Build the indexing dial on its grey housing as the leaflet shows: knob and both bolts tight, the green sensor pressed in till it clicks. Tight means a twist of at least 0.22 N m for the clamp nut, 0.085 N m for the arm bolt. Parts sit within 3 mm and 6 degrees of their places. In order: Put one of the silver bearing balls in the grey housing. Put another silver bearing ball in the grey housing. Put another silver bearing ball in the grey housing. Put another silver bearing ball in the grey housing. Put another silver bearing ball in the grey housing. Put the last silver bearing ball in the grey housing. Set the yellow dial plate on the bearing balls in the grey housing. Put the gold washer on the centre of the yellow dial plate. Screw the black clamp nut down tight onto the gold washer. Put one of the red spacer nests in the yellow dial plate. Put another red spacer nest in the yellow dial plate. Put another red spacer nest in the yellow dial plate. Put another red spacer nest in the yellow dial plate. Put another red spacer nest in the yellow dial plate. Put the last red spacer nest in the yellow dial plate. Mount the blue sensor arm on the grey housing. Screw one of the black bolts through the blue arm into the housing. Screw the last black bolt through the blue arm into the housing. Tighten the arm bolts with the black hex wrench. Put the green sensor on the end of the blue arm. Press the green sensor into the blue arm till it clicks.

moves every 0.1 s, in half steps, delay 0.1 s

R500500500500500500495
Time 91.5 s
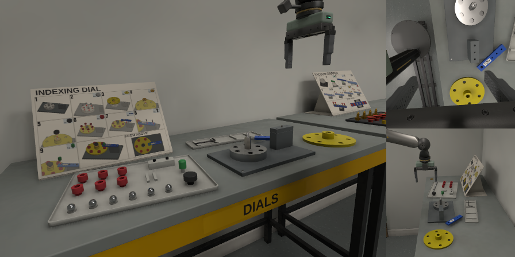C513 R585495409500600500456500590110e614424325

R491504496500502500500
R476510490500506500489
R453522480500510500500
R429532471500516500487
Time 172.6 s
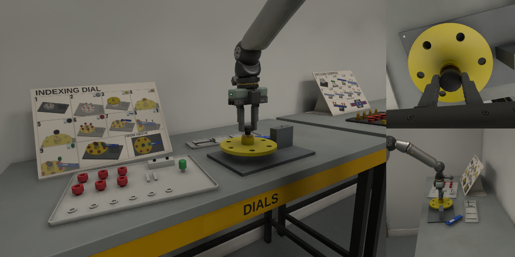C513 R543541413500600500599500512034e575441339

R501504502500608500500
R501504502500608500500
R501504502500608500500
R501504502500608500500
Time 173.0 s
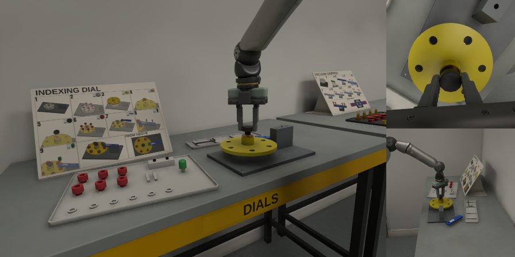C513 R543541413500600500583500444034e571443336

R501504502500608500500
R501504502500608500500
R501504502499608498500
R500504500499608498500
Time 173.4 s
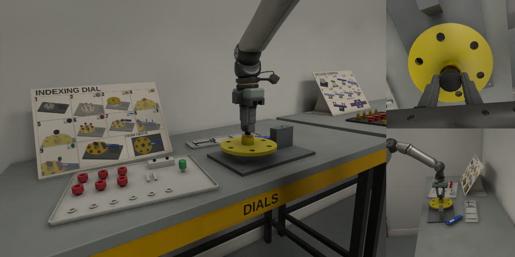C513 R543541413500600500517500401034e564447332

R502504499499600498500
R502504499500562500500
R502504499500522500500
hold
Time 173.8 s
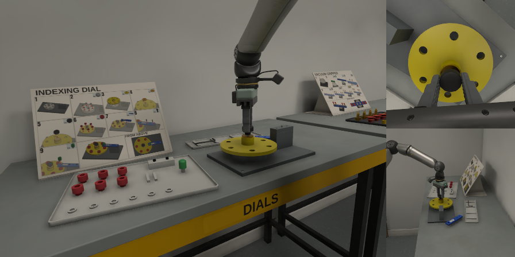C513 R543541413500600500460500408034e558451329

R500504500499502498500
hold
hold
R502504499500500500511
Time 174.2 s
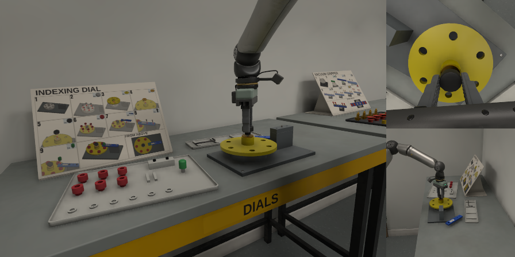C513 R543541413500600500460500408034e558451329

hold
R500502500500492500500
R500500500500456500500
R500500500500416500500
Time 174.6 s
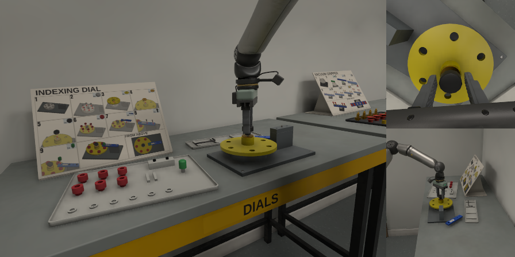C513 R543542413500600500466500406045e558451329

R500498500500398500500
R500498500500396500500
R500498500500396500500
R500500500500396500500
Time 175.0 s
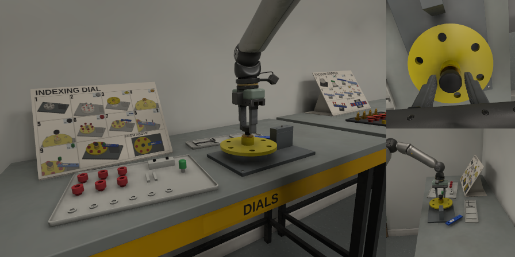C513 R543541413500600500541500409045e565446333

R498500501500394500500
R500500500500394500500
R500500500500396500500
R501498502500396500500
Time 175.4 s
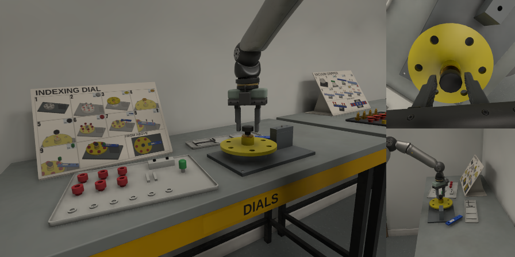C513 R543541413500600500597500475045e573442338

R500498500500396500500
R500500500500394500500
R500500500500394500500
R500500500500396500500
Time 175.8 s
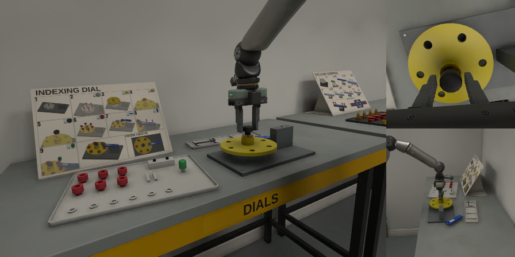C513 R543541413500600500590500544045e577440341

R502500499500396500500
R500500500500396500500
R500498500500396500500
R500498500500394500500
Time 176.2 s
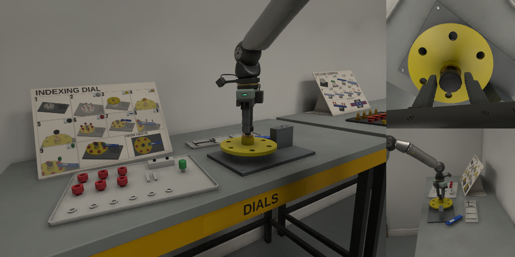C513 R543541413500600500531500595045e583439344

R500500500500394500500
R500500500500394500500
R500500500500396500500
R500500500500396500500
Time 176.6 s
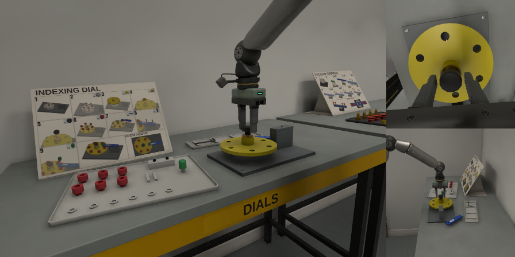C513 R543541413500600500453500588045e587438347

R500500500500394500500
R500498500500394500500
R500498500500396500500
R500500500500404500500
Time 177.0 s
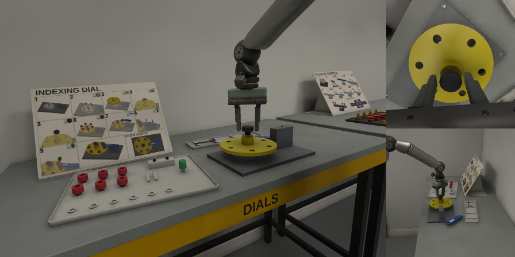C513 R543541413500600500404500527045e591438351

R500500500500440500500
hold
R500500500500496500500
hold
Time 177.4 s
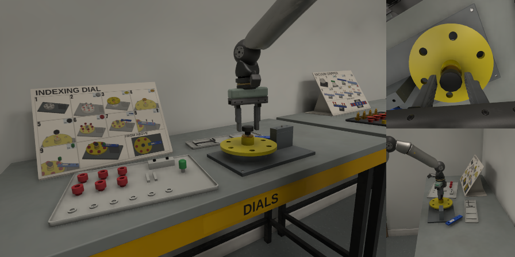C513 R543541413501600500400501491045e593438352

hold
R500500500501502502460
R500500500500502500460
R500500500500500500460
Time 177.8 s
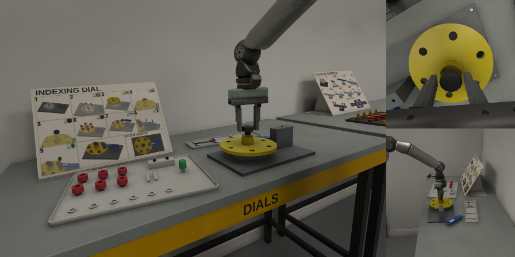C513 R543541413500600500400500491035e594438352

R500500500500500500490
R500500500500508500490
R500500500500544500490
R500500500500584500500
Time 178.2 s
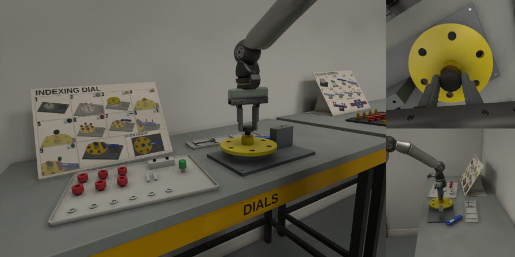C513 R543541413500600500400500505034e593438352

R500500500500602500500
R500500500500604500500
R500500500500604500500
R500500500500604500500
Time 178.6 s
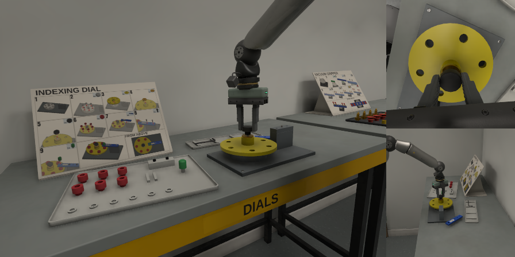C513 R543541413500600500433500574034e589438349

R500500500500604500500
R500500500500604500500
R500500500500604500500
R500500500500604500500
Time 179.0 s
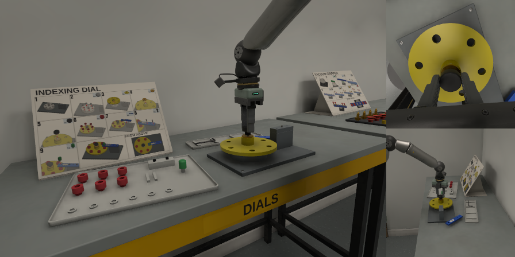C513 R543541413500600500506500600034e585438346

R500500500500604500500
R500500500500606500500
R500500500500606500500e472508481
R500500500500604500500
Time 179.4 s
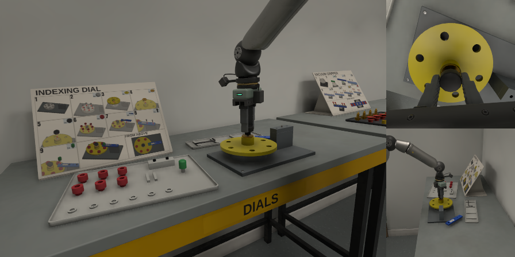C513 R543541413500600500576500565034e579439342

R500500500500604500500
R500500500500604500500
R500500500500604500500
R500500500500604500500
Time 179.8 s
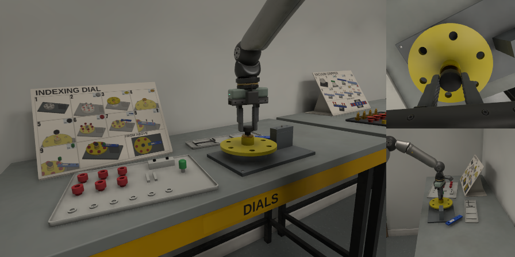C513 R543541413500600500600500502034e575441339

R500500500500604500500
R500500500500604500500
R500500500500606500500
R500502500500606500500
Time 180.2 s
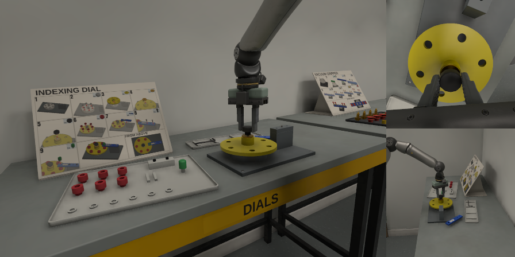C513 R543541413500600500563500423034e568444334

R500502500500604500500
R500502500500604500500
R500502500500604500500
R500502500500598500500
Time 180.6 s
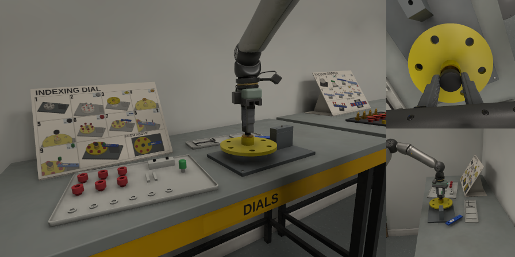C513 R543541413500600500499500400034e563447332

R500500500499560498500
R500500500499520498500
R500500500500504500500
hold
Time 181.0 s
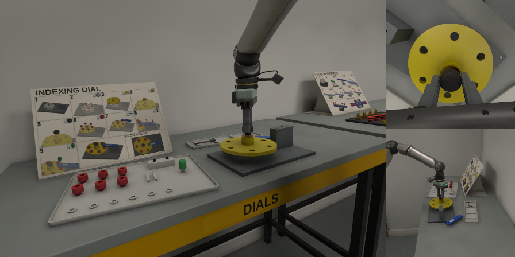C513 R543541413500600500463500407034e558451330

R500500500500500500511
hold
hold
hold
R500500500500492500500
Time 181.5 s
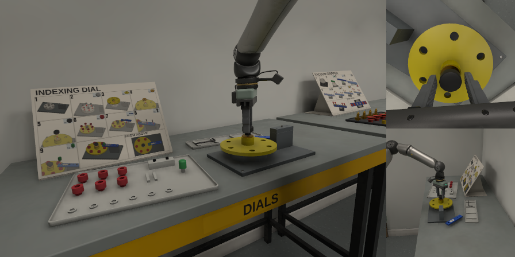C513 R543541413500600500463500407045e558451330

R500500500500456500500e509492504
R502500501500416500500
R500500500500398500500
R500500500500396500500
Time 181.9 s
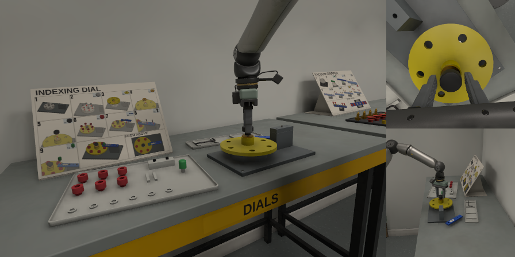C513 R543541413500600500505500400045e563448332

R500500500500396500500
R500500500500396500500
R500500500498396501500
R500500500498396501500
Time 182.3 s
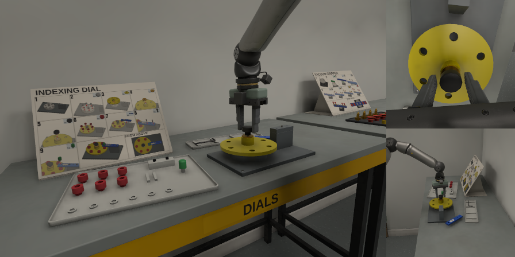C513 R543541413500600500575500434045e570443336

R500500500500396500500
R500498500500396500500
R500500500500396500500
R500500500500396500500
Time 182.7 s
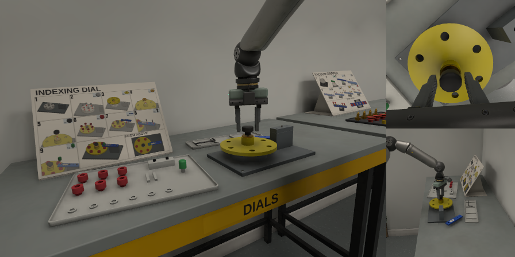C513 R543541413500600500600500497045e574441339

R500500500500396500500
R500500500500396500500
R500500500500396500500
R500500500500396500500
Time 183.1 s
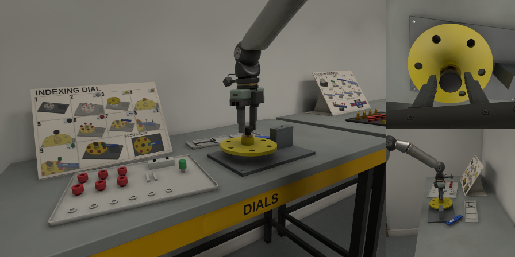C513 R543541413500600500572500569045e580439342

R500500500500396500500
R500500500500396500500
R500500500500396500500
R500500500500396500500
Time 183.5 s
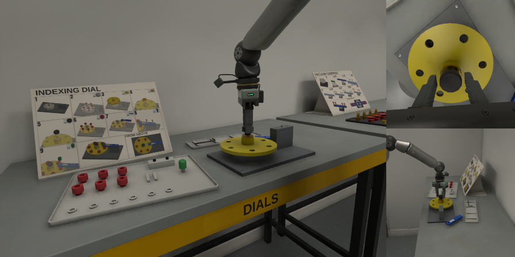C513 R543541413500600500491500600045e586438347

R500500500500396500500
R500500500500396500500
R500500500500396500500
R500500500500396500500
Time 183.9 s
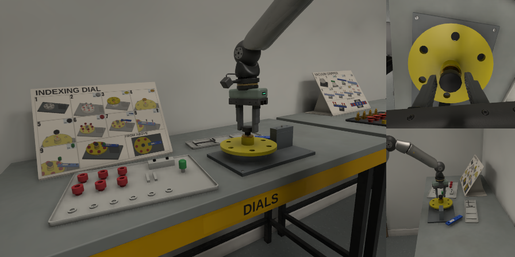C513 R543541413500600500429500570045e589438349

R500500500500396500500
R500498500500402500500
R500498500500440500500
R500500500500480500500
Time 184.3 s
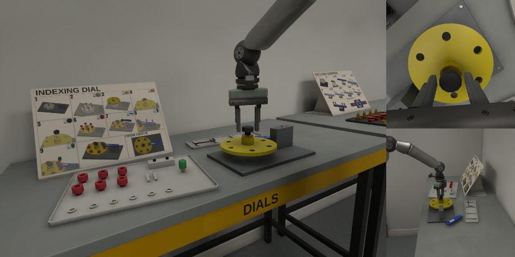C513 R543541413500600500400500500045e593438352

hold
hold
R500500500500500500460
R500500500500500500460
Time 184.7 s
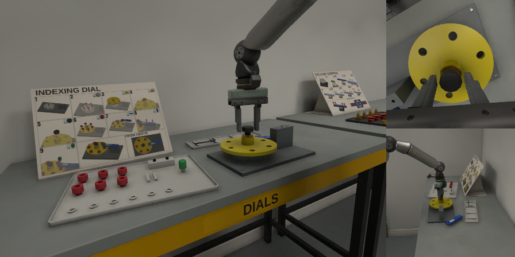C513 R543541413500600500400500491045e593438352

R500500500500500500463
hold
R500500500500508500500
R500500500500544500500
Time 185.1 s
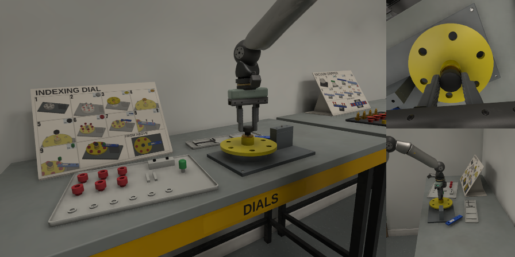C513 R543541413500600500400500492034e593438352

R500500500500584500500
R500500500500602500500
R500500500500604500500
R500500500500604500500
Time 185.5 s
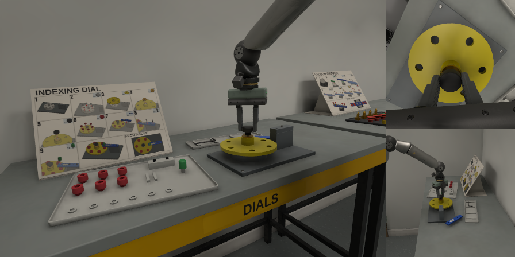C513 R543541413500600500414500551034e591438350

R500500500500604500500
R500500500500604500500
R500500500500604500500
R500500500500604500500
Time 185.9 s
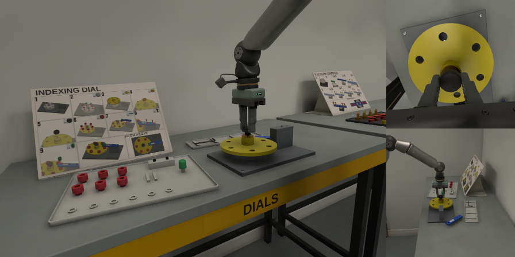C513 R543541413500600500486500599034e585438346

R500500500500606500500
R500500500500606500500
R500500500500604500500
R500500500500604500500
